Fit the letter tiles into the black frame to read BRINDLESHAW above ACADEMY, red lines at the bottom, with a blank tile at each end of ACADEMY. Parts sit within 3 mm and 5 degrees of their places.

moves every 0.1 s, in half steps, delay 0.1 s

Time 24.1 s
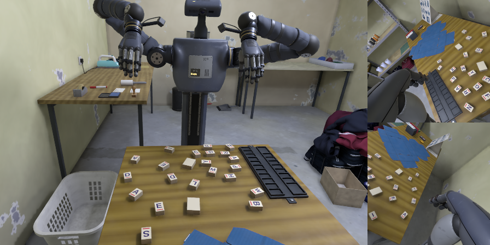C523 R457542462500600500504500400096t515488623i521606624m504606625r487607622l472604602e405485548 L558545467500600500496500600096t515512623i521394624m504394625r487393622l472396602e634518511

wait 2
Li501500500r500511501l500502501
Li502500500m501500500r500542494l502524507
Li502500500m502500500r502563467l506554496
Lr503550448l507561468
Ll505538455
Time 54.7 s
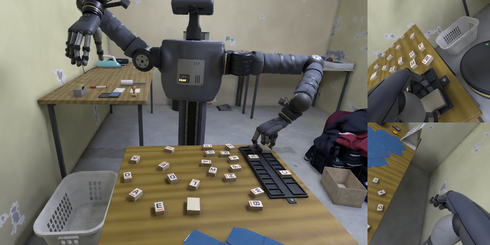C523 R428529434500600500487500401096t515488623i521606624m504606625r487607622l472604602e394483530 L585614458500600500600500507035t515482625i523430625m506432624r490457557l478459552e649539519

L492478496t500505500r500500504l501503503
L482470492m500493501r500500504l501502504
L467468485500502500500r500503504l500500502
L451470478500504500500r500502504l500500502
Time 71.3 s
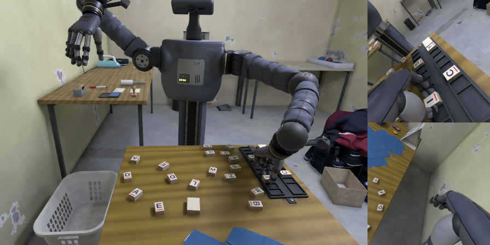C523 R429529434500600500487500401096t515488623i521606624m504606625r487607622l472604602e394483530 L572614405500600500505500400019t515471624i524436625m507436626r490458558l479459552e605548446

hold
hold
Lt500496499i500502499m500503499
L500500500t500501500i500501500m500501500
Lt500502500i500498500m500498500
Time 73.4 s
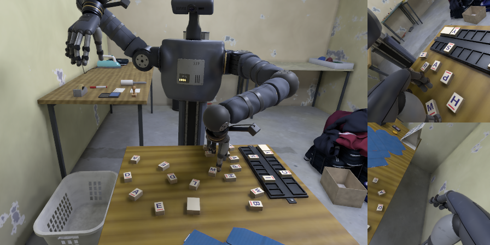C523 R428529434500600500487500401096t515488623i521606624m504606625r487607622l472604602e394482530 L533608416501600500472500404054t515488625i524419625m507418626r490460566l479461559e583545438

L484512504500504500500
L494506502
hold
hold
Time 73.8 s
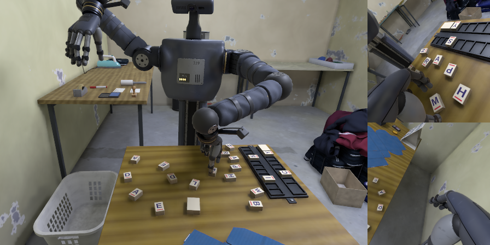C523 R428529434500600500487500401096t515488623i521606624m504606625r487607622l472604602e394482530 L528611417501600500468500405054t515488625i524419625m507418626r490460566l479461559e579547437

hold
L500510500t500495500i499505500m500505500
L500522500
L501524502t500495500i500505500m500506500
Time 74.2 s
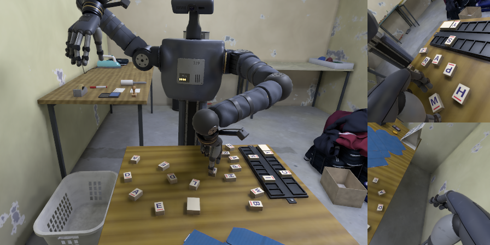C523 R428529434500600500487500401096t515488623i521606624m504606625r487607622l472604602e394482530 L529613417500600500468500405049t515486625i524421625m507421626r490460566l479461559e579547437

L501520502t500496500i500505500m500506500
L500514500t500496500i500505500m500506500
Lt500496500i500505500m500506500
Lt500496500i500505500m500506500
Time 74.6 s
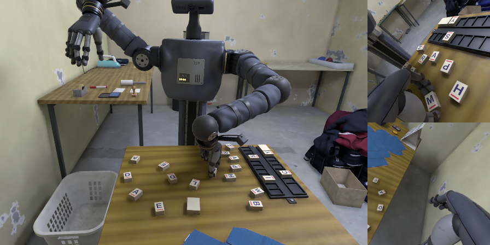C523 R429529434500600500487500401096t515488623i521606624m504606625r487607622l472604602e394482530 L529616417500600500469500405039t515481625i524427625m507428626r490460566l479461559e578550437

Lt500495500i500505500m500506500
L500494500t500500499i500505500m500501500
L502488499t500497499i500501500m499502499
L504478500500496500500t501491498i500501499m499504498r500500498l500500499
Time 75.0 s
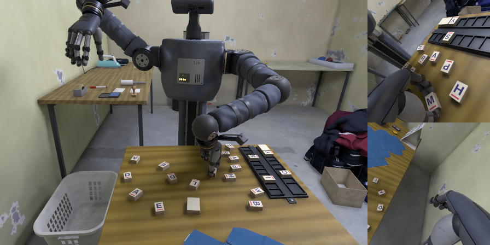C523 R428529434500600500487500401096t515488623i521606624m504606625r487607622l472604602e394482530 L529616417500600500468500405033t515480625i524432626m507432626r490460566l479461559e578550437

L508470504500492500500i500501499r500500497l500500497
L514468508501486502500i499503499
L521470509500480500500t500492499r500500497l501500497e539482507
L528472511500474500500r500500497e546478508
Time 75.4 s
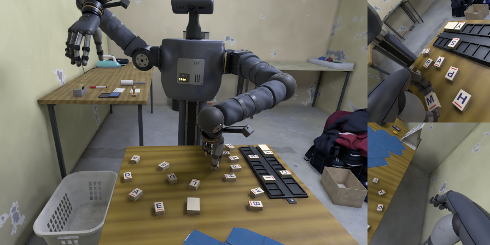C523 R428529434500600500487500401096t515488623i521606624m504606625r487607622l472604602e394482530 L531609418500600500476500403031t515478624i523431625m506432625r491460563l479461557e582547438

L533476513500468500500l501499498e557486515
L537484514500466500500r500500497l500500498
L538490516503464501500
L538496516503464501500r499499498l500499498
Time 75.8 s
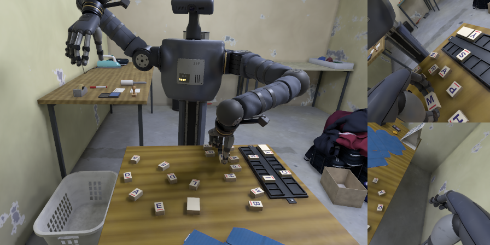C523 R428529434500600500487500401096t515488623i521606624m504606625r487607622l472604602e394483530 L538605421500600500501500400031t515478624i523431625m506432625r491460560l479460554e594544441

L538498516500464500500
L537500514500464500500
L538500516500464500500r500499499l500499499
L538500516500464500500e556494536
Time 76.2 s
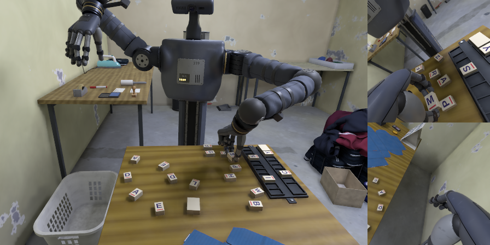C523 R428529434500600500487500401096t515488623i521606624m504606625r487607622l472604602e394483530 L547605424500600500528500404031t515478624i523431625m506432625r490459558l479459553e607545447

L538500516500464500500e552492536
L538500516500464500500e554492542
L536500516500464500500
L535498514501464502500
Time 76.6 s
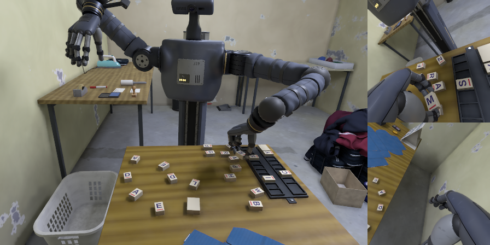C523 R428529434500600500487500401096t515488623i521606624m504606625r487607622l472604602e394483530 L555605428500600500554500416031t515478624i523431625m506432625r490459558l478459552e620544456

L537498514501464502500t499493499r500499500
L538500516500464500500
L538500516500464500500
L537500514500464500500
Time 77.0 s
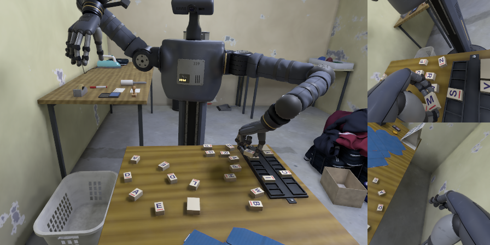C523 R429529434500600500487500401096t515488623i521606624m504606625r487607622l472604602e394483530 L563604431500600500575500434031t514478624i523432625m506432625r490458557l478459552e630543467

L537500514500464500500
L538500516500464500500
L538500516500464500500
L536500516500464500500
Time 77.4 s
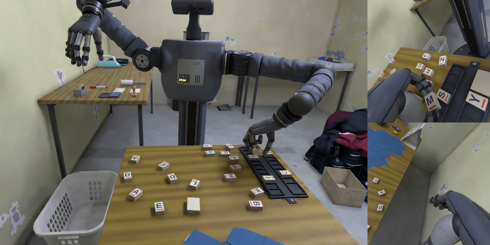C523 R429529434500600500487500401096t515488623i521606624m504606625r487607622l472604602e394483530 L572604434500600500591500458031t514478624i523432625m506432625r490458558l478459552e639543480

L536500516500464500500
L537500514500464500500
L537500514500464500500
L533506515500466500500
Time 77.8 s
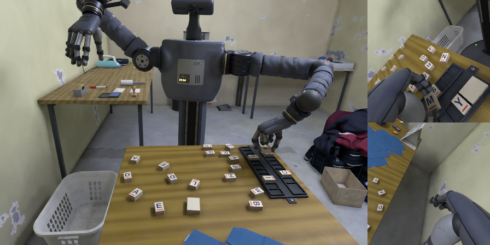C523 R429529434500600500487500401096t515488623i521606624m504606625r487607622l472604602e394483530 L580605438500600500599500484031t514478624i523432625m506432625r490458558l478459552e645541493

L528512513500470500500
L525516510500478500500
L517516506500484500500
L510516505500490500500
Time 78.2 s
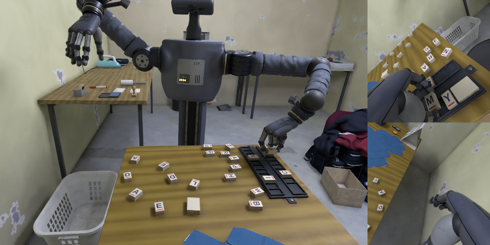C523 R429529434500600500487500401096t515488623i521606624m504606625r487607622l472604602e394483530 L585607440500600500600500503031t514478624i523432625m506432625r490458558l478459552e647540504

L505512502500494500500
L503506501
hold
L500500500
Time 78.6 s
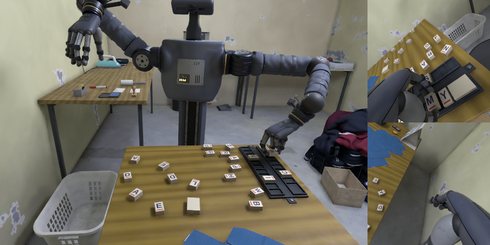C523 R429529434500600500487500401096t515488623i521606624m504606625r487607622l472604602e394483530 L587609441500600500600500509031t514478624i523432625m506432625r490458558l478459552e648540506

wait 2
L498504501500502500500
L499510503
L499514503500502500500
L500514500
L500514500
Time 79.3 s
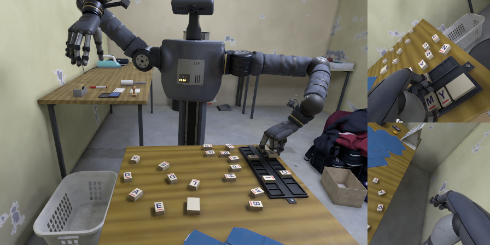C523 R429529434500600500487500401096t515488623i521606624m504606625r487607622l472604602e394483530 L587611441500600500600500508031t514478624i523432625m506432625r490458558l478459552e648540505

L500512500
L500510500
L500508500
hold
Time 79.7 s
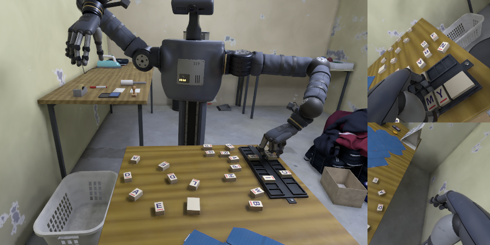C523 R428529434500600500487500401096t515488623i521606624m504606625r487607622l472604602e394483530 L587614441500600500600500507031t514478624i523432625m506432625r490458558l478459552e647540505

hold
Lt500494499i500502500m500502500
L502502499t500498500i500501500m500501500
Lt500501500i500499500m500499500
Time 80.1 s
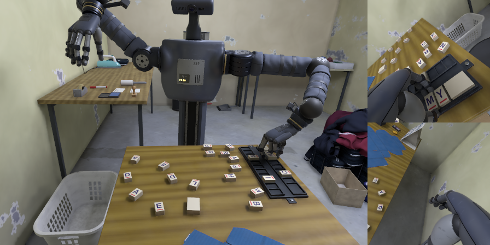C523 R428529434500600500487500401096t515488623i521606624m504606625r487607622l472604602e394483530 L586614441499600499600501507031t514479624i523432625m506433624r490458558l478459552e647540505

Lt500502500i500498500m500498500
L500496500t500503500i500496500m500496500
L498490501t500504500i500495500m500495501
L491478499t500508500i500490500m500489501r500502503l500500502
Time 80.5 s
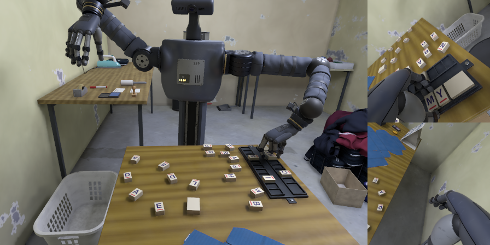C523 R429529434500600500487500401096t515488623i521606624m504606625r487607622l472604602e394483530 L587614441500600500600500507036t514481625i523429625m506430624r490458558l478459552e647540505

L480468499500496500500t501506500r500503504l500500503
L461466500500494500500t501503500r500501506l500501504
L444470498500492500500l501502505
L423484495502488499500m500499500r500499503
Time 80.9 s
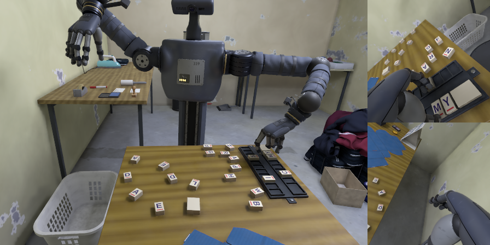C523 R429529434500600500487500401096t515488623i521606624m504606625r487607622l472604602e394483530 L582608441500600500600500510052t515488625i523420625m506420625r490460562l478459555e647540504

L410498493500486500500r500500502l500501503
L408508494500486500500r500500502e485506437
L415512496500488500500e478506436
L433514497499490503500e481506449
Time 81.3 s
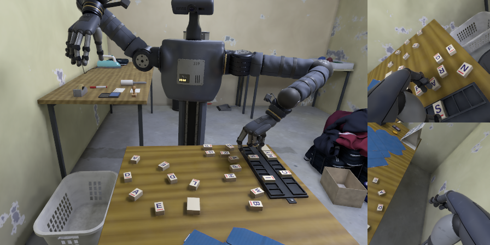C523 R429529434500600500487500401096t515488623i521606624m504606625r487607622l472604602e394483530 L564607440501600500598499519053t515487625i523420625m506419625r490460565l479461559e645542493

L451518499501492502500
L470514499500494500500
L485512499
L494508500
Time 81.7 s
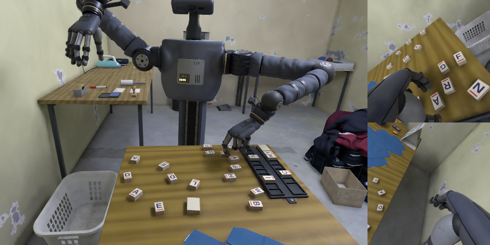C523 R428529434500600500487500401096t515488623i521606624m504606625r487607622l472604602e394483530 L552610439500600500597500525053t515487625i523420625m506419625r490460566l478461559e641543484

hold
hold
hold
L500510500t500495500i500505500m500505500
L498522501
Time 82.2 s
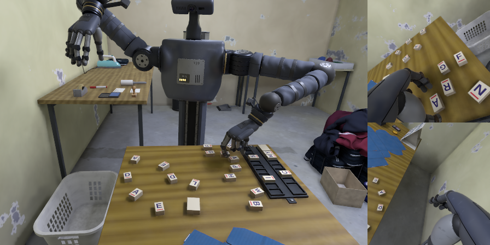C523 R429529434500600500487500401096t515488623i521606624m504606625r487607622l472604602e394483530 L551611439500600500597500526053t515487625i523420625m506419625r490460566l478461559e640544483

L498524501500498500500t500495500i500505500m500505500
L500520500t500495500i500505500m500505500
L500512500t500496500i500505500m500505500
Lt500496500i500505500m500505500
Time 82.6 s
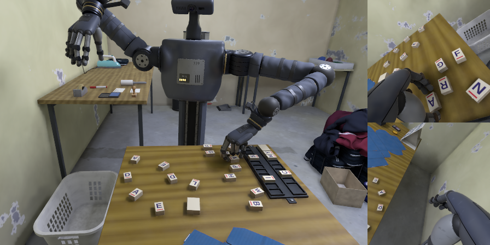C523 R429529434500600500487500401096t515488623i521606624m504606625r487607622l472604602e394483530 L551616439500600500596500527041t515482625i523426625m506425625r490460566l478461559e640545482

L500502500t500495500i500505500m500505500
L500500500t500495500i500505500m500505500
L500496500t500499500i501500500m500501500
L502490499t500494499i500501500m500502499r500500499
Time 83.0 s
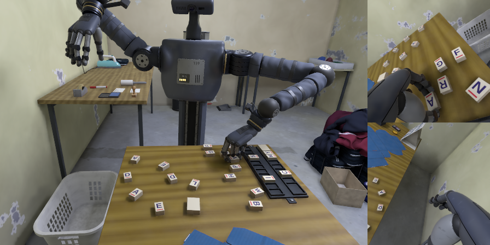C523 R428529434500600500487500401096t515488623i521606624m504606625r487607622l472604602e394483530 L551616439500600500596500527032t515478625i523431626m506431626r490460566l478461559e640545482

L501478497500498500500t500491498i500503499m500503498r500500497l501500497
L502468495498492501500
L503466490498486501500t501491498i499505499m500505499r500500497
L504470488500480500500r500500497l500500498
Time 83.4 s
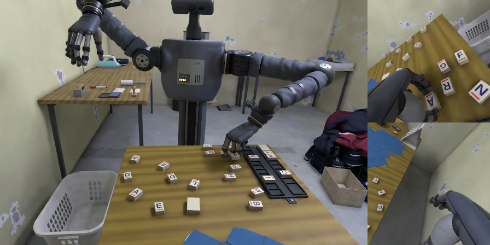C523 R429529434500600500487500401096t515488623i521606624m504606625r487607622l472604602e394483530 L551612438500600500596500529031t515477625i524431625m506431625r490460564l479461557e640544483

L506472481500472500500l500500498
L511476477500466500500r500500497l500500498
L512484476500464500500i500505499r500500497l500499498
L512490476500462500500
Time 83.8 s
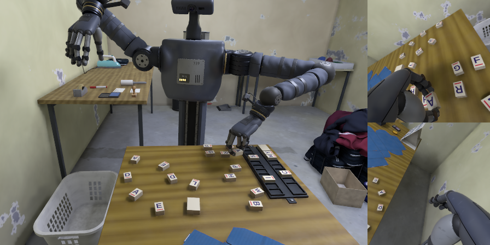C523 R429529434500600500487500401096t515488623i521606624m504606625r487607622l472604602e394483530 L553606434500600500588500548031t515477624i523431625m506431626r490460560l479461555e641543485

L513494478500462500500
L515498477500462500500r499499499l500499499
L515500477500462500500
L516500479500462500500
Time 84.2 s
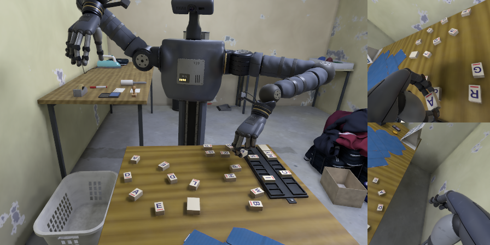C523 R429529434500600500487500401096t515488623i521606624m504606625r487607622l472604602e394483530 L556604429500600500570500571031t515477624i524431625m506431626r490459558l479459553e642543486

L518500480500462500500r500498499
L518500480500462500500
L519500482500460500500e496498491
L521500481500460500500e496498491
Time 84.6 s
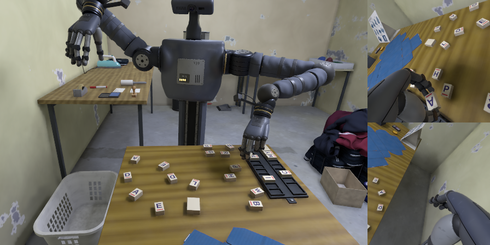C523 R429529434500600500487500401096t515488623i521606624m504606625r487607622l472604602e394483530 L560604424500600500547500588031t515477624i524431625m506431626r490458557l478459553e641543485

L522500483500462500500e496498491
L520500486500462500500
L520500486499462498500
L521500488499462498500
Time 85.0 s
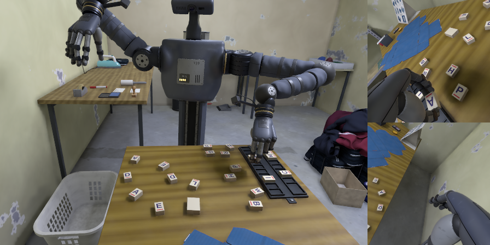C523 R429529434500600500487500401096t515488623i521606624m504606625r487607622l472604602e394483530 L564604421499600500518500598031t515477624i524431625m506431626r490457557l478459553e640543483

L524500489500462500500
L522500490500462500500
L522500492500462500500
L522500492500462500500
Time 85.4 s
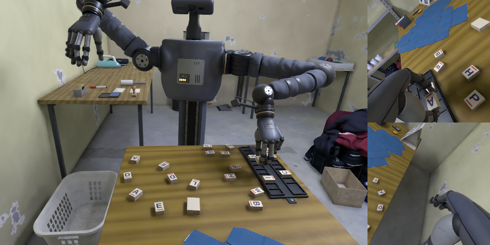C523 R429529434500600500487500401096t515488623i521606624m504606625r487607622l472604602e394483530 L569605418500600500489500599031t515477624i524431625m506431626r490457557l478459553e639544479

L523500493500462500500
L522500496502462499500
L522500496502462499500
L522500496499462498500
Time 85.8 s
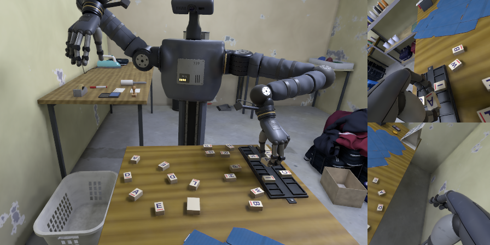C523 R429529434500600500487500401096t515488623i521606624m504606625r487607622l472604602e394483530 L574605417499600500460500592031t515477624i524431625m506431626r490457557l478459553e637545476

L521498499499462498500e489496481
L520498501500462500500
L520500501500462500500
L520500501500462500500
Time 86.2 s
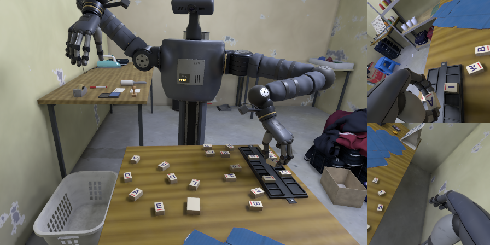C523 R429529434500600500487500401096t515488623i521606624m504606625r487607622l472604602e394483530 L579604416500600500435500576031t515477624i524431625m506431626r490457557l478459553e634545473

L518500502502462499500
L517500504502462499500
L517500504500462500500
L517500506500462500500
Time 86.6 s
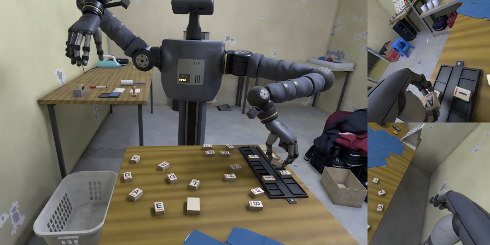C523 R429529434500600500487500401096t515488623i521606624m504606625r487607622l472604602e394483530 L583604417500600500416500554031t515477624i524431625m506431626r490457557l478459553e632547469

L515500507500462500500
L513500506500464500500
L511500507500464500500e491496488
L511502507502462499500e490484485
